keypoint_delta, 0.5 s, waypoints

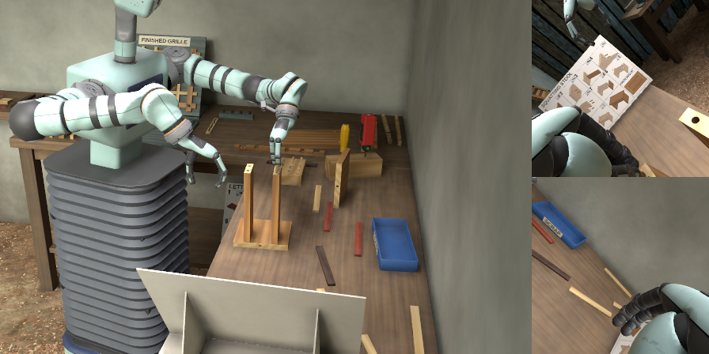R -125 570 1241, 0 100 0, 99 0 -15, 45, tips 13 10 104, 18 68 106, 4 68 105. L 39 627 1499, -2 100 -7, 24 7 97, 0, tips 13 -34 104, 17 -41 105, 4 -46 106. Base. Camera 893, 1 41 91, 100 -2 0

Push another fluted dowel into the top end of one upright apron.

R500500500505500500496500501i500500500m500500500 L500502504501500504499499495t500494498i500503499m500505498 B500500500
